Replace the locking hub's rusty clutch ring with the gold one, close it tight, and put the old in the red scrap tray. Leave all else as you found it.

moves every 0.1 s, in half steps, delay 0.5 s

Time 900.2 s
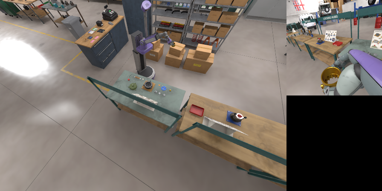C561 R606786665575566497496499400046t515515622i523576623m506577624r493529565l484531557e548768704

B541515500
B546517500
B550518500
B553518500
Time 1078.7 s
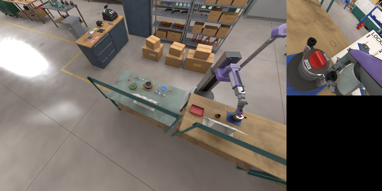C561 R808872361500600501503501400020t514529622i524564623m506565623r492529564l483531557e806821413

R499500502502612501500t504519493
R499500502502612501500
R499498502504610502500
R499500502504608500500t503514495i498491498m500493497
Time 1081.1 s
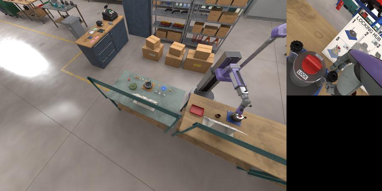C561 R808872361500600501463501407032t515524622i524571623m507571623r492532576l482532567e816821412

R497496501499382497500
R498496499501384498500
R498496499501384498500
R498498499501386498500t500502500m500498500
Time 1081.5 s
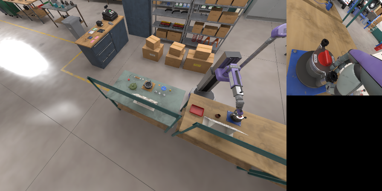C561 R808872361499600500552501415032t515524622i524571623m507571623r492531579l482532570e799821409

R499498502503394499500t500505500i500497500m500495500
R499496502503408499500
R499496502503444499500t500505500m500495500
Rt500499500i500497500m500499500
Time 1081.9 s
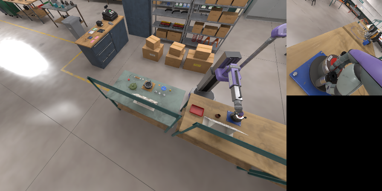C561 R808872361499600499598501482032t515524622i524571623m507571623r492531579l482532570e787821390

R499496502
hold
Ri500497501
Ri500498501
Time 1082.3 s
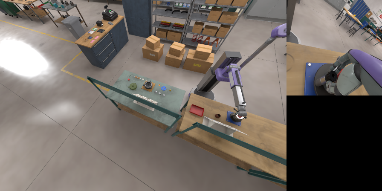C561 R808872361500600499587501550025t515527622i524568623m507566623r492531579l482532570e790821370

Rt501508498i499499499m499496498r500500498
R498498504t501513496i499496498m499493497r500499496l501499496
Rt501512497m500494498l502499496
Rt501512496i499495498m500494498r500499496
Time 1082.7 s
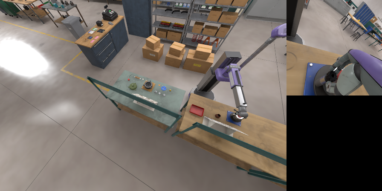C561 R808872361500600500585500553025t515526622i524566623m507566623r492531579l482532570e791821368

Rr500499496l502500496
Ri499495499r500499496l501499496
R499496502500520500500t501513496m500493498r500499496l501499496
R499496502500556500500i499494499r500499496l500499496
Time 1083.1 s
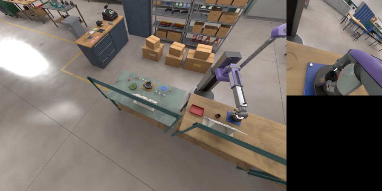C561 R808872361500600500585500553022t515528622i524566623m506565622r492531576l482532568e791821368

R498498504500588500500r500499496
R498498504498606499500t502514496i499493499m500492497r500499496l500500498
R498498504498612499500t503516495m499491497r500499496l501501498
R501498503498616499500i499492499r500500496
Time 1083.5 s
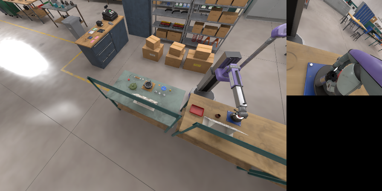C561 R808872361500600500586500552022t515529621i524566622m506565622r492530572l484531563e791821368

R501498503498616499500i499492498l500501498
R501498503497616501500r500500497
R501498503499616502500
R501498503499616502500t502517494r500500497
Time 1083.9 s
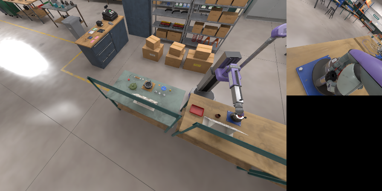C561 R807872361500600500600501491021t514529621i524566623m507565623r492528568l483530559e786821381

R499498502499614502500
R501498503498614504500
R501498503498616504500
R501498503498616504500
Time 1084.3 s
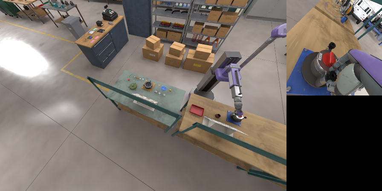C561 R807872361500600501559501420021t515529621i524565623m506564623r492528565l483531557e792821403

R499498502498614504500
R500498500501616503500
R500498500501616503500
R500498500501616503500
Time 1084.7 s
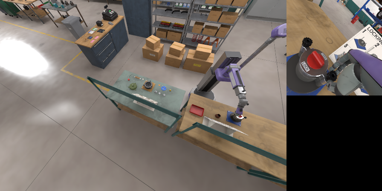C561 R807872361501600501481502402021t514529621i524565623m506565623r492528564l483531556e809821413

R499498502501616503500
R497498501504616502500
R497498501504612500500t501508498i499496499m500495498r500500499
R497498501503604499500t500501500i500501500m500501500r499500500
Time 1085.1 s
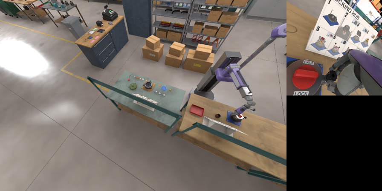C561 R808872361501600500415501448021t514529621i524565623m506565623r492528564l483531556e826821406

R499496502502576501500t500499500r499500500
Ri500501500m500501500r500500499
R499498502503486499500i500501500r501500500
R499498502501444498500t501499500m500501500
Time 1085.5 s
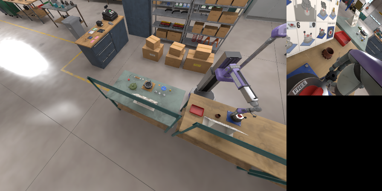C561 R808872361500600499404501528021t514529621i524565623m506564623r492528564l483531556e834821386

R498498504500414500500t501498500i500502500m500502500
R498498504500394500500i500502500m500502500
R499498502500386500500i500501500
R501496503497384501500i500501500m500502500r499501505l500500502
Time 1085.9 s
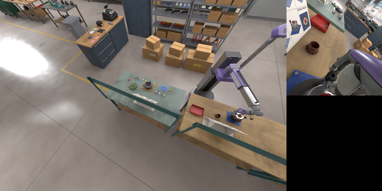C561 R808872361500600499423500564024t513527622i524567623m506567623r492528564l483531556e830821371

R500496504497384501500r499501506l499500508
R500498504498384499500i500501500m501501500l499501510
R498498504498384499500r499502508l500501509
R496498503496384498500l500501504
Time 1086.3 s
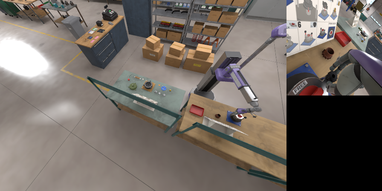C561 R807872361501600500401500516028t514526622i524568623m506568623r493528564l483531556e833821385

R496498503496384498500l500501502
R496496503496386498500i499501500r500501503l500501502
R497496501496386498500l500500504
R497496501497384496500l500500503
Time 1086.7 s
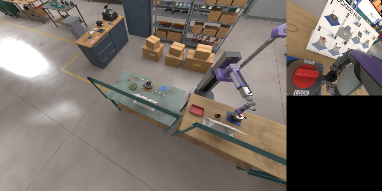C561 R808872361500600502429501430029t514525622i524570623m506570623r492529571l482531564e826821405

R497498501499384497500
R498498499499384497500
R500498500500384496500
R497496501502384496500
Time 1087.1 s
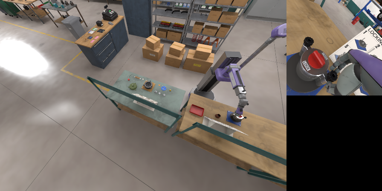C561 R808872361499600501503501400030t514525622i524570623m507570623r491531577l482532568e809821413

R497496501501384498500
R500498500501384498500
R500498500503390499500t501503500i500499500m500496499
R500496500503396499500t501504501i500497501m500494500
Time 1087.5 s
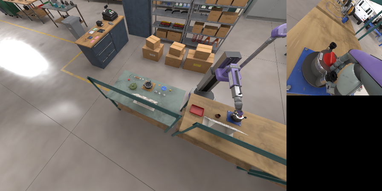C561 R808872361498600500569501427030t514525622i523571623m507570623r492532578l482532570e793821403

R499496502503424499500t500504500
R499496502503462499500t500501500i500496500m500501500
Rt500499500i500493499m500501500
Ri500491499
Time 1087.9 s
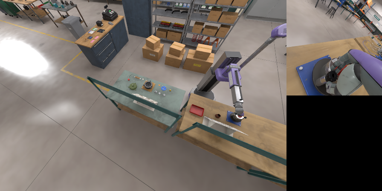C561 R807872361499600499599501512030t514525622i523571623m507570623r492532578l482532570e786821382

Rt500504499i500496499m500497499r500500499
R499498502500520500500t501509497i499495499m500495498r500499496l501500498
R499500502500558500500t501512497i499494499m500494498l502499496
R499498502500588500500t501511497i499492498r500499496
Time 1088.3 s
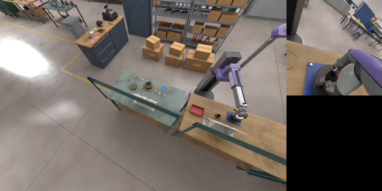C561 R807872361500600499585501553024t515527622i523568623m506566623r492532578l482532570e791821368

R499498502500604500500t501512496i499491498m499494498r500499496l502499496
R498498504498614499500t502514496i498491498m499493498r500499496l501499496
R498498504498616499500t502516495i498490498r500499496l501499496
R499498502498616499500t503517494i498489497m500492497r500499496l501499496
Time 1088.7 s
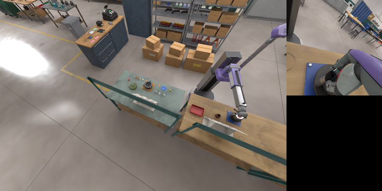C561 R808872361500600500590500544022t515528622i524565623m507566622r492531577l482532569e790821369

R499498502497614501500r500499496l501500497
R499498502497614501500r500499496l501500497
R501498503499614502500r500499496
R501498503499616502500
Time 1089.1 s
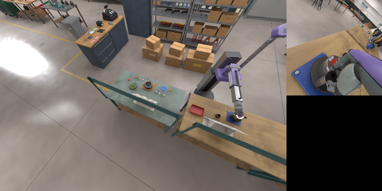C561 R807872361500600501595501470021t515529622i524565623m506565623r492530572l483530563e786821387

R501498503498614504500r500500496l500501499
R501498503498616504500
R499498502498616504500
R499498502498614504500
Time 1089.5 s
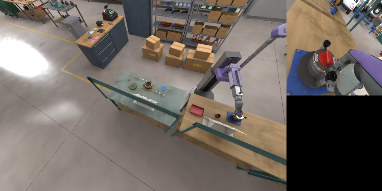C561 R807872361501600501542501409021t515529622i524564623m506565622r492529568l484530559e795821407

R499498502501614503500
R499498502501616503500
R499498502501616503500
R499498502504618502500
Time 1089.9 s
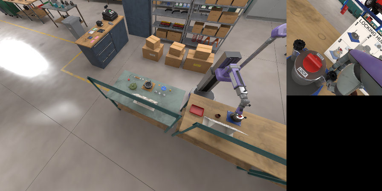C561 R808872361501600501461501408021t515529621i524564623m506565622r492528565l483531557e814821413

R499498502504618502500
R500498500504612502500t501509498i499495499m500496499
R499498502502604501500t500501500i500501500m500501500r500500501l500500499
R499498502503574499500t500499500r500500501l500500499
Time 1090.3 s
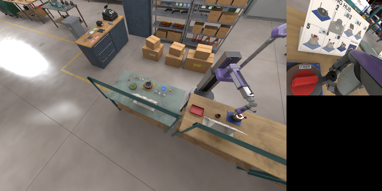C561 R808872361501600499406501466021t515529621i524564623m506565622r492528565l483531557e829821402

Rr500500499l500500501
R499498502503486499500t501499500i500501500m500500499r500500499l500500501
R499498502500444500500t501499500m500501500
R498496504500412500500t501497500i500503500m500503500
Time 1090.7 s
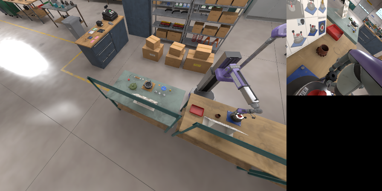C561 R807872361500600499407500537021t515529622i524564623m506565622r492528565l483531557e833821380

R498496504500394500500t500498500
R501498503500388500500i500503500r500500503l500500504
R501498503498386499500m500501500r499501505l500500505
R498498504497384501500i499501500r499501505l500501509
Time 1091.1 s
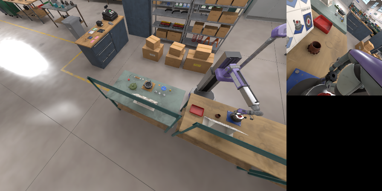C561 R808872361500600500418500557025t515527622i525567623m506567622r492528565l483531557e831821372

R498496504497384501500l499501506
R498496504498384499500r500501503l500500504
R498496504496384498500r500501503l500501502
R498498504496384498500r500501503l500501502
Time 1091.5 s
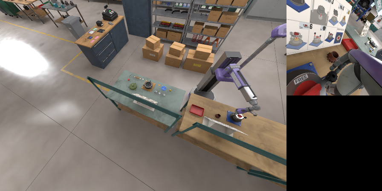C561 R808872361501600501401501485030t515525622i525569623m506570622r492528567l483531559e833821390

R496498503496386498500r500501503l500501502
R497498501497386496500r500501503l500501502
R497496501497386496500l500501504
R497496501499384497500
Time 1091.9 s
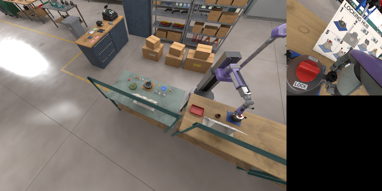C561 R808872361500600502445501417030t515525622i524570623m506570622r492530573l482531565e823821409

R497496501499384497500
R498498499499384497500l500500501
R497498501500382496500
R499498502502382496500
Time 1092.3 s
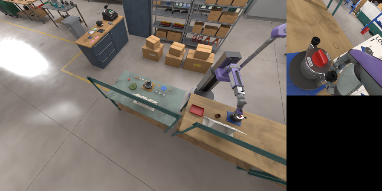C561 R808872361499600501524501403030t515525622i523570623m506570622r492531577l482532568e805821412

R499496502503384499500
R500496500503390499500t500503500i500497500m500498500
R500496500503398499500t500505500i500495500m500496500
R498498499503426499500i500495500
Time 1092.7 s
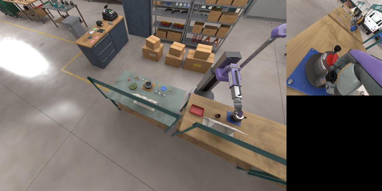C561 R808872361499600499588501452030t515525622i523570623m506570622r492531578l482533570e790821398

R499496502503464499500t500504500i500495500m500496500
Rt500499500i500499500m500496500
Rt500506498i500496499m500498499
R499498502t501514495i499493498m500496498r500499496l501499497
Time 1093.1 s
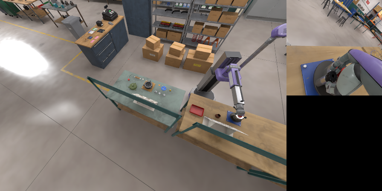C561 R808872361500600499595501531028t515526622i524569623m506569622r492531578l482533570e787821376

R499498502500520500500l502499496
R499498502500556500500t501513496m500495498r500499496
R498498504500588500500i499493498r500499496l502500496
R501498503500604500500t502513496i499492499m499494498r500499496l501499496
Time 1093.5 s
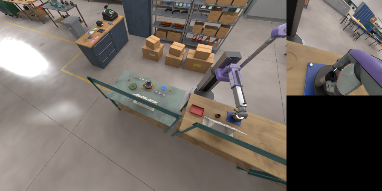C561 R808872361500600500585500553024t515527622i524566623m506566623r492531578l482533570e791821368

R499498502498614499500t503515495i498491498m499493497r500499496l501499496
R501498503497616501500t503517494i498490498m500492497r500499496l501499496
R501498503497614501500t503518494r500499496l501500496
R499498502497614501500m500493498r500499496
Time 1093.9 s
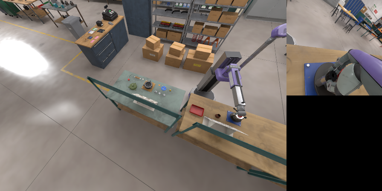C561 R807872361500600500596500529021t515529621i524565623m507566622r492530574l483531566e788821372

R499498502497614501500r500499496l500500498
R501498503497616501500
R501498503499616502500r500500497l500500499
R501498503499616502500
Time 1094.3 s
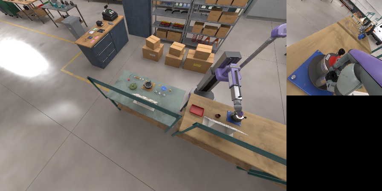C561 R807872361500600501592501460021t515529621i524565623m506565622r492529570l484530561e787821392

R499498502498614504500
R499498502498614504500r500501498
R500498500500614504500
R500498500501616503500
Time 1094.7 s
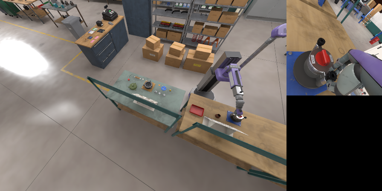C561 R807872361501600501532501405021t515529622i524565623m506565622r492528566l483530558e800821410

R500498500501616503500
R497498501501616503500
R497498501503616504500
R497498501504616502500
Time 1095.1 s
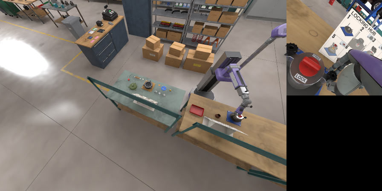C561 R808872361501600500443501418021t515530621i524565623m506565622r492529565l483531557e818821412

R497498501502612501500t501509498i499495499m500496499
R497498501503604499500t499500500i500501500m500501500r500500501
R499498502503576499500t500499500r500500501
Ri500501500m500501500r500500499
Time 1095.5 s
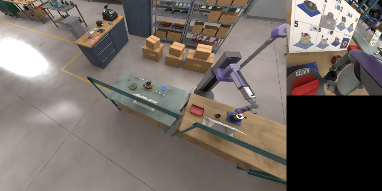C561 R808872361501600499401501486021t515529622i524565623m506565622r493529565l483531557e832821397

R498498504503486499500t501499500i500501500r500500499
R498498504503444499500i500501500m500501500
R499498502500412500500t501497500i500503500m500503500
R498496504500394500500
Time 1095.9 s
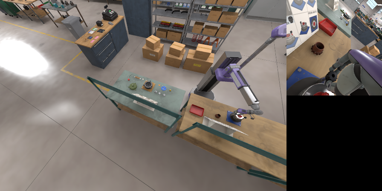C561 R808872361500600499419501559023t514528622i524566623m506566623r493529565l483531557e832821375

R500496504499388502500i500503500r500500502l500500502
R500498504497386501500r499500503l500499505
R499498502498384499500r499502509l499501508
R498498504498384499500l500501506
